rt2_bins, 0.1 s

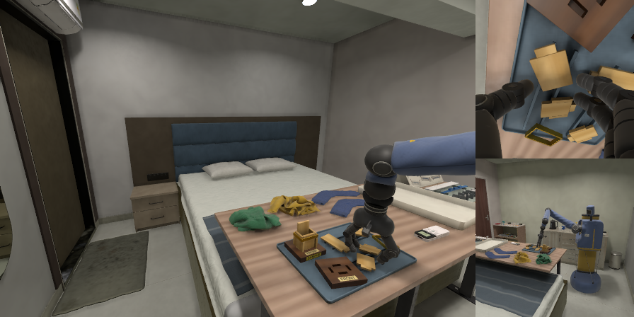R 395 -756 53, 8 -19 -98, 99 14 6, 59, tips 0 -42 176, 15 40 178, -15 40 178. Base. Head -32 13. Camera 131 -57 525, 83 -51 -22, -52 -85 0

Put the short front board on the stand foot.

0 128 128 124 128 130 126 154 128 128 128 128 128 128 128 128 128 128 128 128 128 128
